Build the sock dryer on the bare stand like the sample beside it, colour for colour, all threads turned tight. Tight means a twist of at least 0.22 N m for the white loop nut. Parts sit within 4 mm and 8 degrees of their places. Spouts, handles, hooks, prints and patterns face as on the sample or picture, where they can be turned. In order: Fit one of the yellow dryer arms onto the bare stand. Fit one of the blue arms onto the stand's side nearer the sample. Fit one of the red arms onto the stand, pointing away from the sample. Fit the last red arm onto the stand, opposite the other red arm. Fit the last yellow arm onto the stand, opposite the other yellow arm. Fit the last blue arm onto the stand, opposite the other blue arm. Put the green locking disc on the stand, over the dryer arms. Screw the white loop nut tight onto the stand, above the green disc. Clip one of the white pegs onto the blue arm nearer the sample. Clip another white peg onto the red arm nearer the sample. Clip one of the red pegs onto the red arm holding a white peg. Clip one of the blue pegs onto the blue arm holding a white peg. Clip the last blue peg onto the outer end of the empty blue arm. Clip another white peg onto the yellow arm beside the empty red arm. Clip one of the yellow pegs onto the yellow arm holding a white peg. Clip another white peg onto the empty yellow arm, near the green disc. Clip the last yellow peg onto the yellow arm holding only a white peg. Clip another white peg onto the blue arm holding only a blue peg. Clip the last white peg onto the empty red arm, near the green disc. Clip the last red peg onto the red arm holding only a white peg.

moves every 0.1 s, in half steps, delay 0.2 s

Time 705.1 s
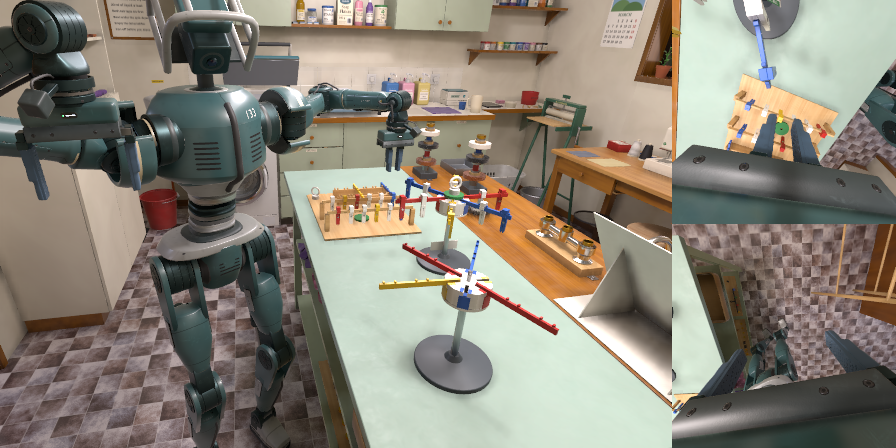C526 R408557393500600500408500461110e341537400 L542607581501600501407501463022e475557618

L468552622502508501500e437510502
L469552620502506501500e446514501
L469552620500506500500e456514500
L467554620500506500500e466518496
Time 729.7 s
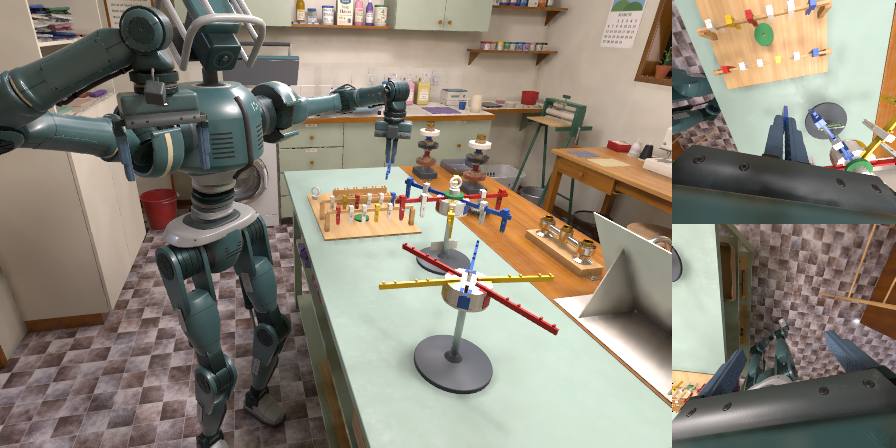C526 R428557417500600500418500443110e360536410 L540595563500600500598500480005e508559627

L493492367500516500500
L493496367500518500500
L493498367498518499500
L491498366498516499500e538490384
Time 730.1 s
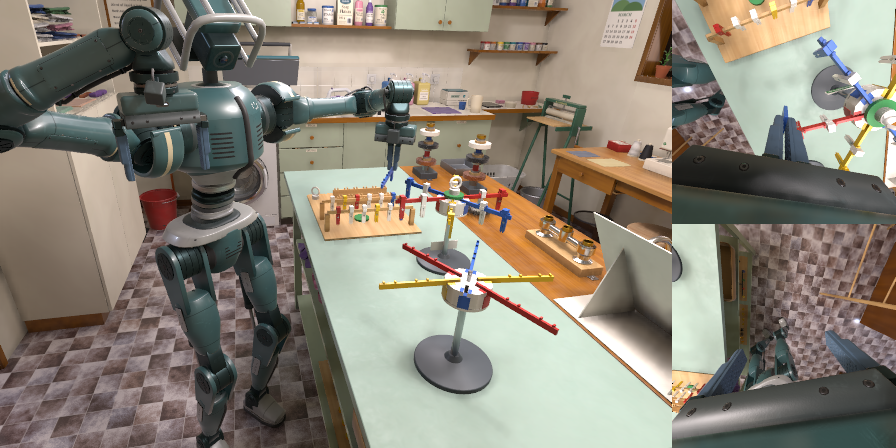C526 R428557417500600500418500443110e360536411 L539593532500600501594500467005e523558604

Re502502499 L492498364498516499500e528484377
L493498362498516499500e516472375
L494498365498514499500e504468374
L494496365498514499500
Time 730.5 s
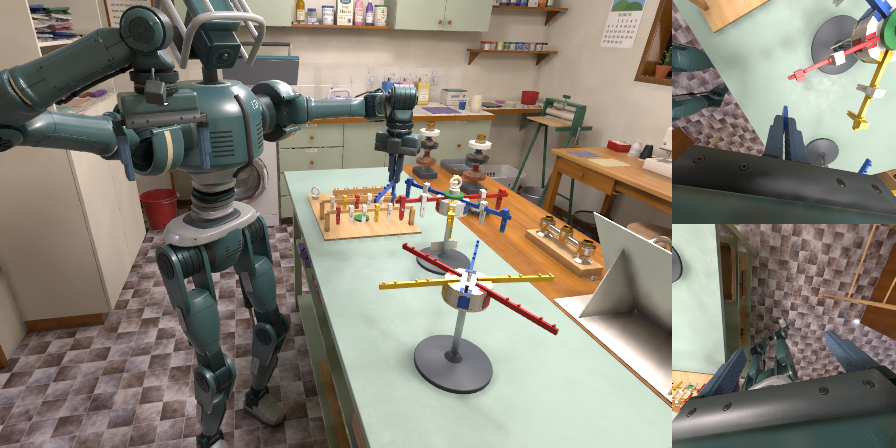C526 R427557417500600500418500443110e361537410 L537593506500600501590501457005e529555578

L493498367498514499500
L494498365498512499500
L495496369499512498500
L494496377499510498500
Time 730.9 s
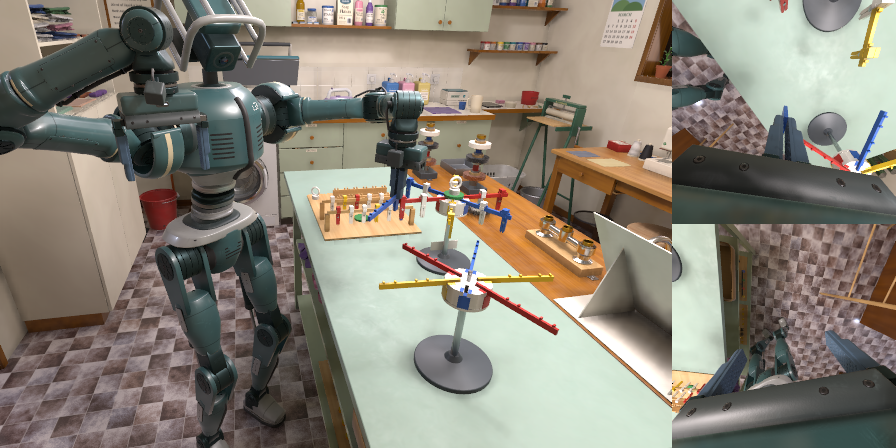C526 R428557417500600500418500443110e361537410 L535592478499600500586501449005e525551550

L495498403498508499500
L498500435498506499500
L501500467
hold
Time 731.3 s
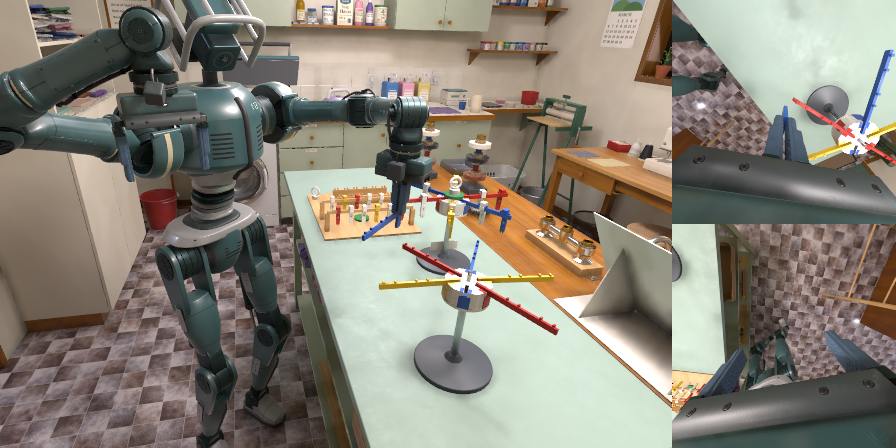C526 R427557417500600500418500443110e361537410 L533592457499600501583501444005e513549528

hold
hold
B501499500
B503497502
